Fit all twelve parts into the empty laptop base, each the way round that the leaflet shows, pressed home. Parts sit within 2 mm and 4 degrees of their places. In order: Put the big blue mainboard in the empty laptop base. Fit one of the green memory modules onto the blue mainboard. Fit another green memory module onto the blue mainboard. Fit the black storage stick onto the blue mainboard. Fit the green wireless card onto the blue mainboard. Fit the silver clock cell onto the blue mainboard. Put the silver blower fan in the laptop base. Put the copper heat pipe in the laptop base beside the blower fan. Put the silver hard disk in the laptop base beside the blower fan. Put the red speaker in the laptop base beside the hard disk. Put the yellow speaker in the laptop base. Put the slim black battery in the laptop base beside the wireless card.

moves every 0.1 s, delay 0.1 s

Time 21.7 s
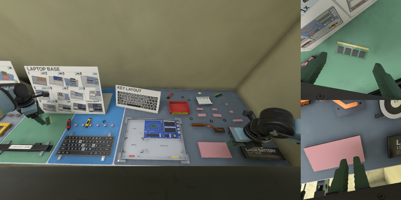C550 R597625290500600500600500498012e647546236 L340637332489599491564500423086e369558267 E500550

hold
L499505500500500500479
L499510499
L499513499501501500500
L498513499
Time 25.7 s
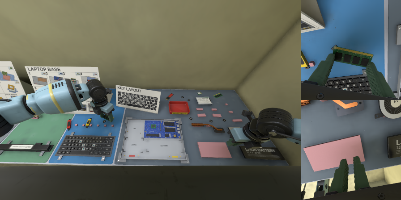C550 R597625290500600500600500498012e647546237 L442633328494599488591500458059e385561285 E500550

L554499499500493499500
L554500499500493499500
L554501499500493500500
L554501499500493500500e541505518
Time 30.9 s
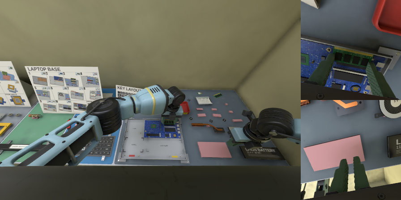C550 R597625290500600500600500498012e647546237 L532642325500599486600500498059e465572298 E500550

L498499499
L499497497
L502496494
L503498493
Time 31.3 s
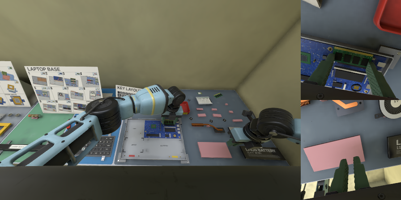C550 R597625290500600500600500498012e647546236 L532641323499599486600501498059e464572298 E500550

L503500493
L501501495
hold
L500500500500499500500
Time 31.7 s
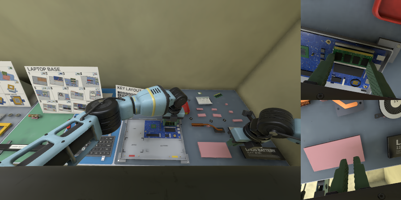C550 R597625290500600500600500498012e647546236 L533641321499599486600501498059e464573298 E500550

hold
hold
L500502499
L500504499500500499500
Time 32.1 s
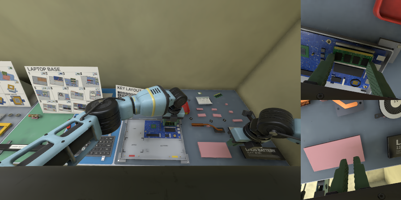C550 R597625290500600500600500498012e647546236 L533641321499599486600501499059e464573298 E500550

L500505500
L500504501
hold
hold
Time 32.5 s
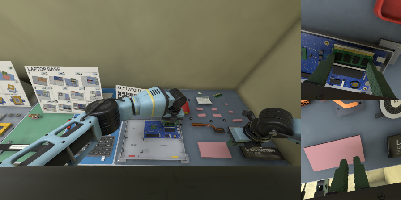C550 R597625290500600500600500498012e647546237 L533642321500599486600500499059e464573297 E500550

L500503500
L500504500
L500507500
L500510500
L500513500
L500514500
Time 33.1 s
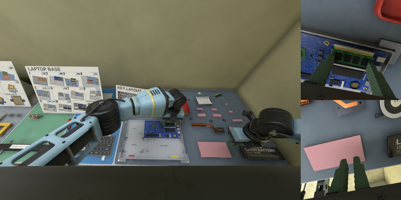C550 R597625290500600500600500498012e648546237 L533643321500599486600500499059e464574297 E500550

L499515500
L499514500
L499511500
L499507500
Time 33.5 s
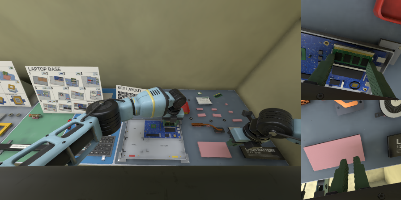C550 R597625290500600500600500498012e648546237 L533643322500599486600499499059e464574298 E500550

L499504500
L499501500
L500500500
hold
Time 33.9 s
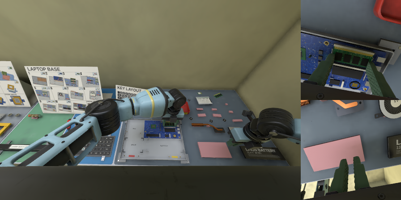C550 R597625290500600500600500498012e647546236 L533642321500599486600499499059e463574297 E500550

hold
hold
L499501500500500500504
hold
L500498500
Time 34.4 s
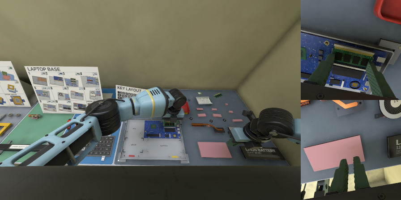C550 R597625290500600500600500498012e647546236 L533642321500599486600500499061e463574297 E500550

L500492500
L500487500
L500485500e497490505
L500488500
